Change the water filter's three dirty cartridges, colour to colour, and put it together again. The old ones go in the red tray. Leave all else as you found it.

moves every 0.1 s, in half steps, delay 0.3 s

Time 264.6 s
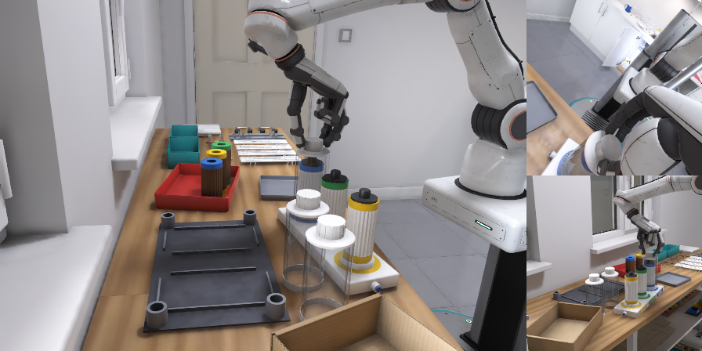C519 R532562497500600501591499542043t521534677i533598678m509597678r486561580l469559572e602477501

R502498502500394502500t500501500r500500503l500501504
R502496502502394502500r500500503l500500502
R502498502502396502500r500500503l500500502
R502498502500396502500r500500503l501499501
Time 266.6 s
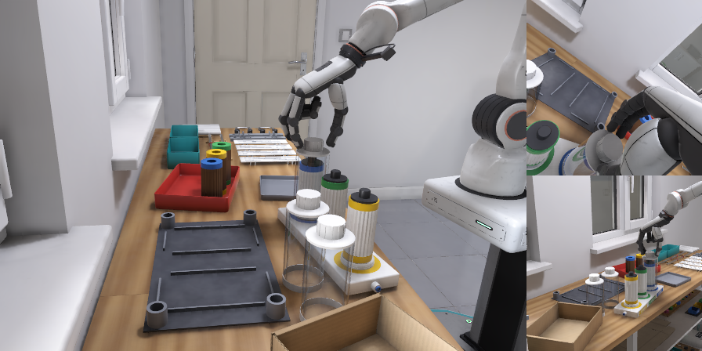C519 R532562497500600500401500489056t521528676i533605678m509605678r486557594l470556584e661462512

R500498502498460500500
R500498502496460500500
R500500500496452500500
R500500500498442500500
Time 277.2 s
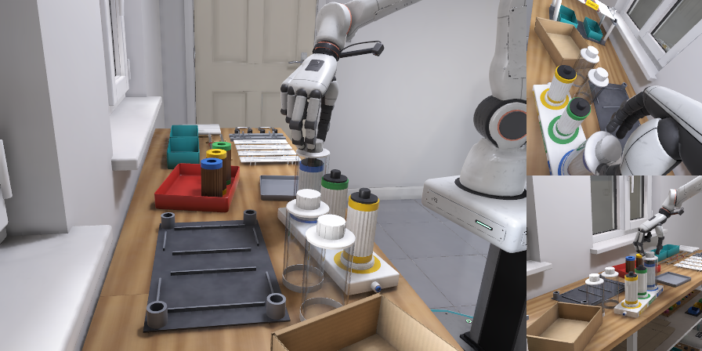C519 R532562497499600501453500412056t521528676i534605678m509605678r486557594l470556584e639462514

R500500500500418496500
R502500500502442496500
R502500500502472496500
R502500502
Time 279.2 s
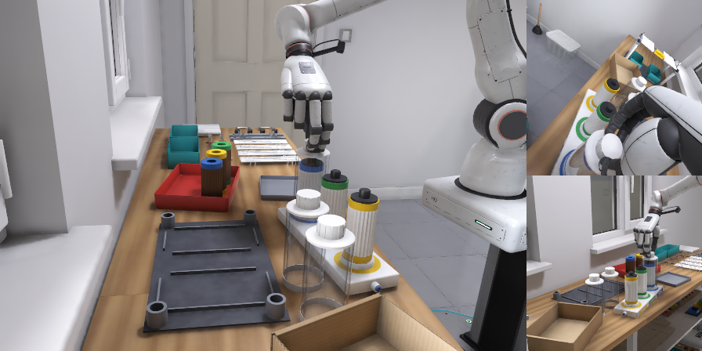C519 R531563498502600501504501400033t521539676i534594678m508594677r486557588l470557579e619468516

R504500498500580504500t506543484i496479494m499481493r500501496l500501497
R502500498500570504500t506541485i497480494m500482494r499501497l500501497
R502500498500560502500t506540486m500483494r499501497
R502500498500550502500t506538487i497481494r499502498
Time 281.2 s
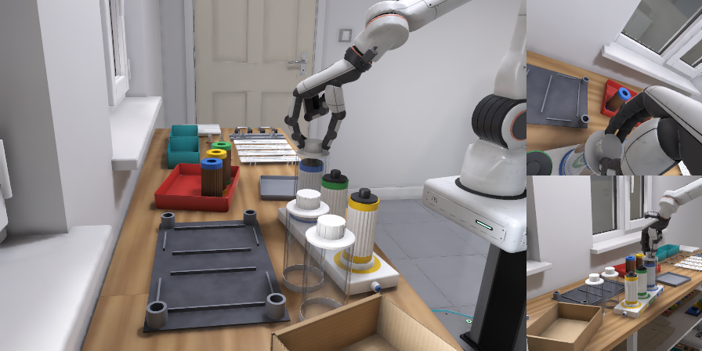C519 R532563497500600498408501540034t521538676i533594678m509593677r486561579l469559572e659462514

R498500502502596498500
R498500500502598498500t505536488m500485494
R498500500502596498500
R498500502502596498500
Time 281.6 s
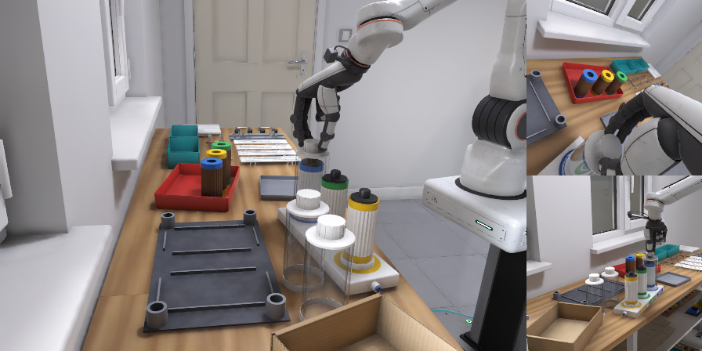C519 R532563497499600499448500586034t522538676i534594678m508593677r486561579l469559572e647462510

R500500502500598498500
R500500502500596498500
R500500502500596498500
R500498502500598498500
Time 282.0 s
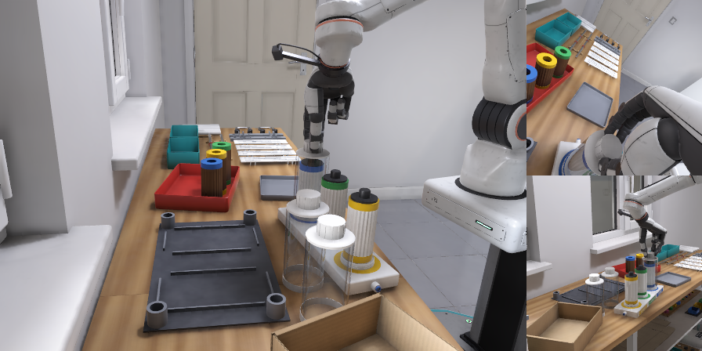C519 R532563497498600500519500598034t521538676i534594678m509593677r486561579l469559572e626466501

R500498502498590498500
R500498502498576498500
R500498502500552498500
R500498502500524500500
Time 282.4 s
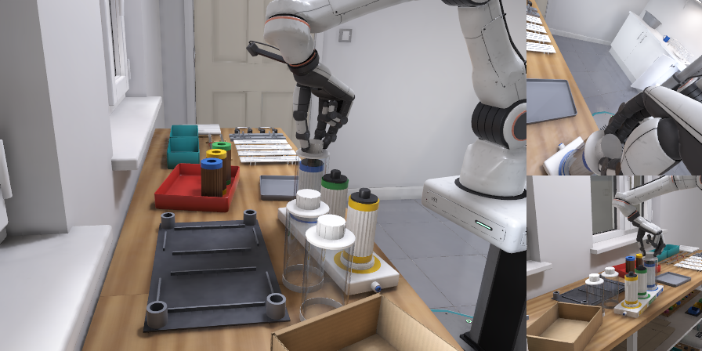C519 R532563497499600501579500562034t521538676i534594678m509593678r486561579l469559572e608474499

hold
hold
R502498502
hold
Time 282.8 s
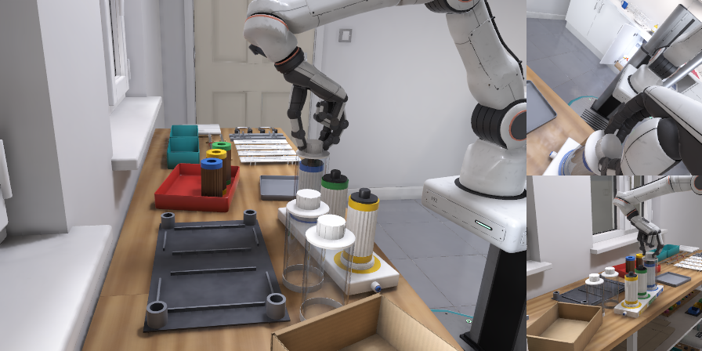C519 R532563497500600501594500534034t521538676i534594678m509593678r486561579l469559572e601478501

Rt503518495i498491497m500492497
R502496502t500501500i500500501m500499500
R502494502500498500500t500499500i500501500m500501500
Rt500499500i500501500m500502500
R502496502500498500500t500499499i500502499
R502498502500498500500t500498500i500503500m500502500
R502498502500482500500t500492500i500508500m500508500r500498505l501498504
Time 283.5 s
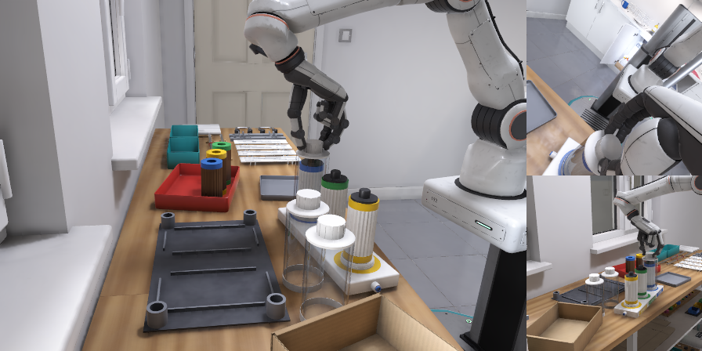C519 R532563497500600501594500535038t521536677i535595679m509594678r486561579l469559572e602477501

R502500500500456500500t500492500i499508500m500509500l500498504
R502500500500430500500r500496506l501498508
R502498500500410500500t500499500r500498507l501498506
R504496502500400500500r500499506l500500504
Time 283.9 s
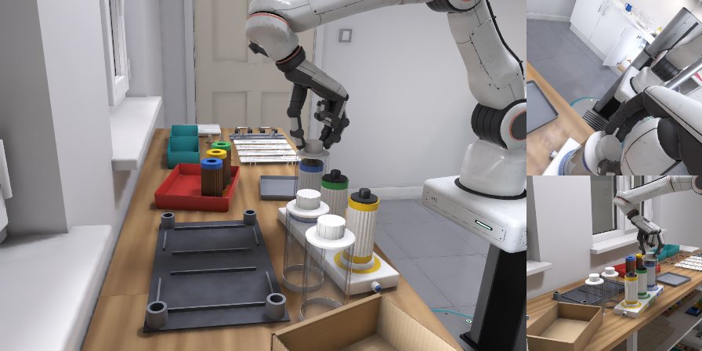C519 R532563497500600501591500541045t521533676i535600678m509598678r486560581l469559573e603477501

R504496502500396500500r500501505l500500502
R502498502500394502500r500500503l501500503
R502498500500394502500r500500503l501500502
R502498502500396502500l501500502
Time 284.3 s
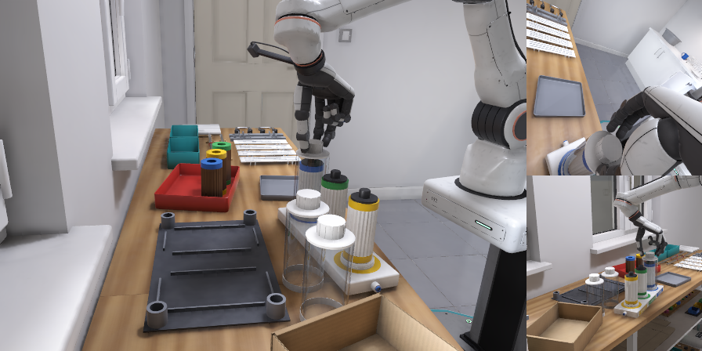C519 R532563497500600500551500586056t521527676i534605678m509605678r486557590l469556581e614471499

R502498502500398502500
R502498502500398502500l500499501
R504498502498398502500
R502496502498410502500
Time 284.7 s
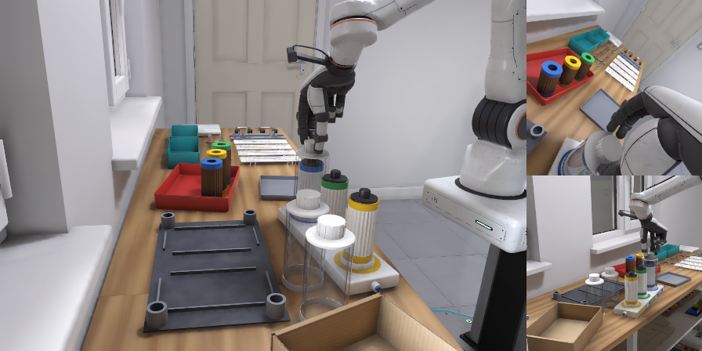C519 R532563497500600500474500597056t521528676i534605678m509605678r486557594l470556584e635463505

R502496502498432502500
R502498500498446502500
R502498500498452502500
R500498502496454502500
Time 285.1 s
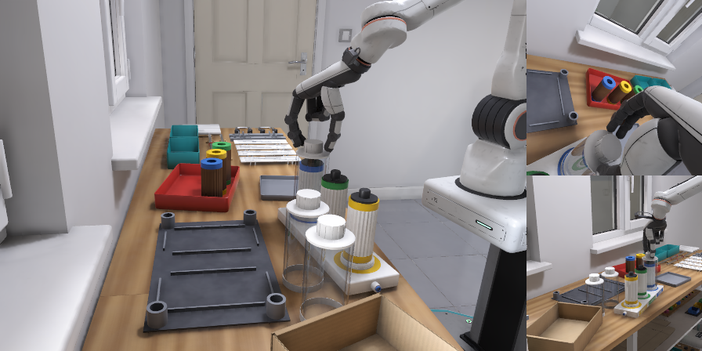C519 R532563497501600500416501554056t521528676i534605678m509605678r486557594l469555585e654462513

R500498502496458502500
R500498502498462502500
R500498500498464500500
R500498502498464500500
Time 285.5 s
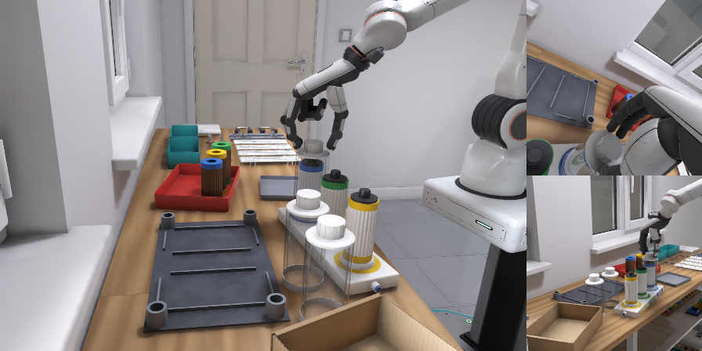C519 R532563497501600500402501517056t521528676i534605678m509605678r486557594l469555585e661462514

R500498502498464500500
R500498500496464500500
R498498500496462500500
R500500500498460500500
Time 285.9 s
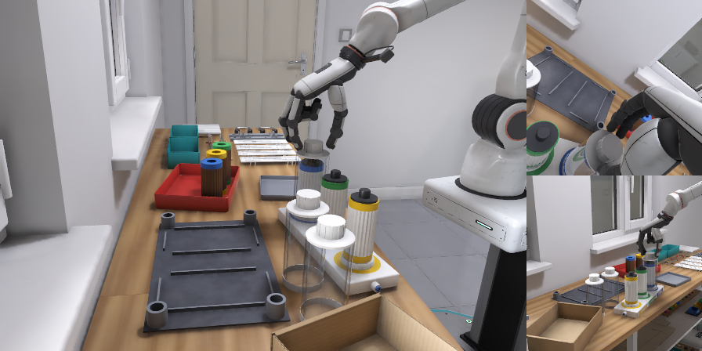C519 R532563497501600501401501489056t521528676i534605678m509605678r486557594l469555585e661462513

R500498500498460500500
R500498500498460500500
R498498500498456500500
R500500500498444498500
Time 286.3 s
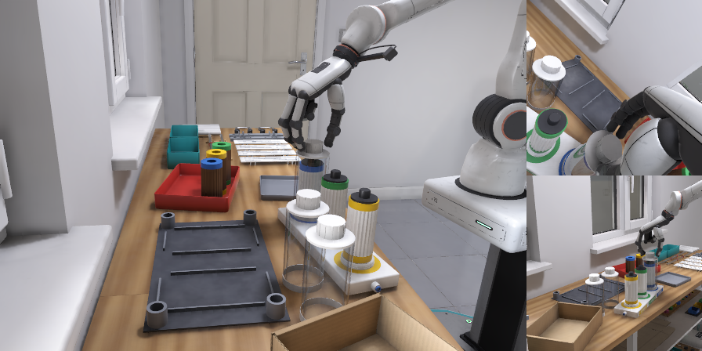C519 R532563497500600501408500461056t521528676i534605678m509605678r486557594l469555585e657462512

R500500502498434498500
R500500502498428498500
R500498502498418498500
R500500502498408496500
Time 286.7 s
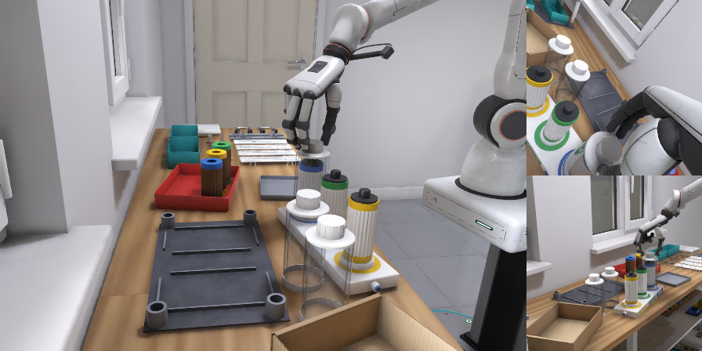C519 R532562497500600501427500431056t521528676i534605678m509605678r486557594l469555585e649462512

R500500502500402496500
R500500500500400496500
R500500500500414496500
R500502500502434496500
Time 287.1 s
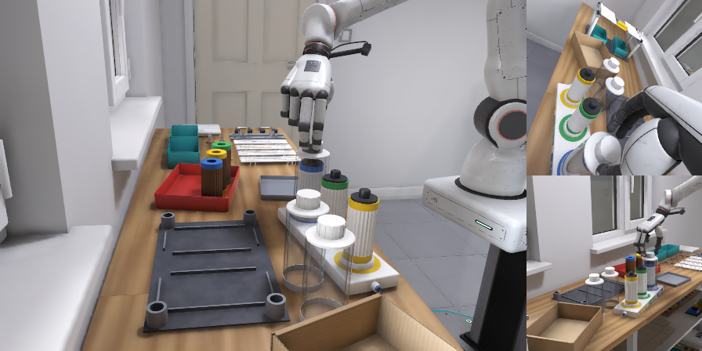C519 R532562497499600500480500402056t521528676i534605678m509605678r486557594l469555585e630464515

R502500502502464496500
R502500502502488496500
hold
hold
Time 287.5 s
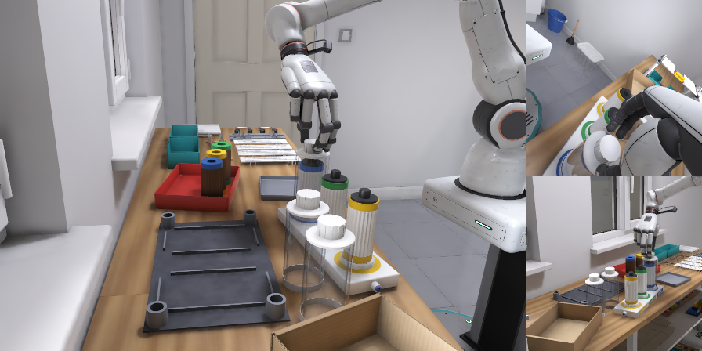C519 R531562497498600500543500410056t521528676i534605678m509605678r486557594l469555585e613470516

hold
Rm500499500
R502500500t500506500i500494500m500494500
R504502500t500512500i500489500m500488500
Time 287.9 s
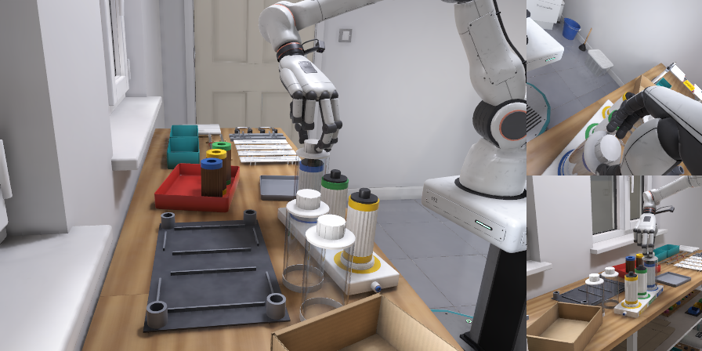C519 R532563497500600500548500412056t521528676i534605678m509605678r486557594l469555585e611472516

R504502500500502500500t500511500i500488500m500488500
Rt500510500i500488500m500488500
R502498500500502500500t500500499i500499500m500499500
R502500502500506500500t502518495i499493497m500492496r500500498l501501498
R502500502500526500500t504537488i497485494m499484492r500500496l501501496
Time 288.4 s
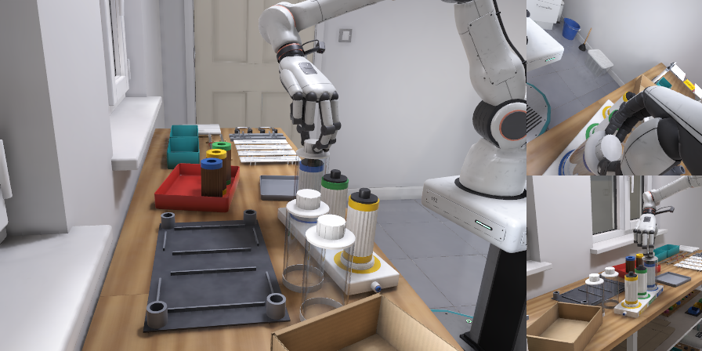C519 R532563497500600500547500412038t521535677i534595678m509595678r486557594l469555585e611471516

R502498502500552500500t506549481i497477492m499478489r500500496
R502498502500574500500t506547482m499478490r500500496l501501496
R504498500500586502500t506547481i497476492m499477490r500500496l501501496
R504498500500594504500r500500496
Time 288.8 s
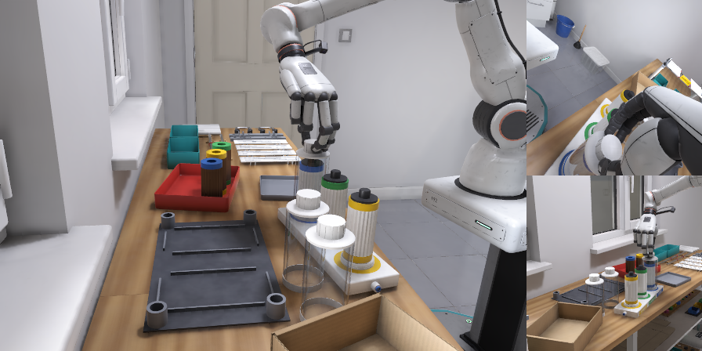C519 R532563497501600501539500408035t521537676i534594678m509593678r486557592l470556583e612471516

R504498500500594504500r500501496l500501497
R504498500500588504500r500501496l500501497
R504498500500582504500
R502500498500572502500t507547481r499501496l500501497
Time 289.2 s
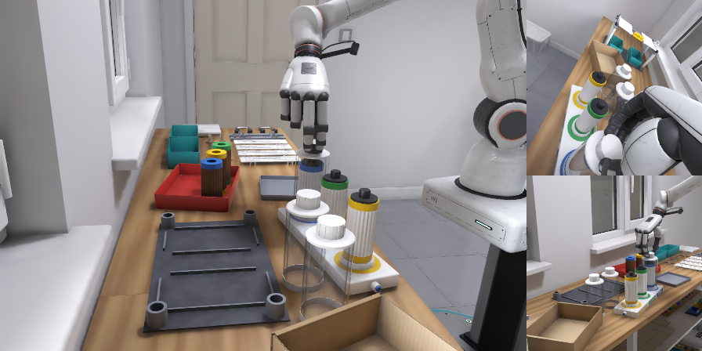C519 R532563497502600501479501402034t520538676i535593677m508593677r486557587l470557578e629465516

R502500498500560502500
R502500500502552502500
R504500500502550502500r500502499l500501499
R504500500502546502500
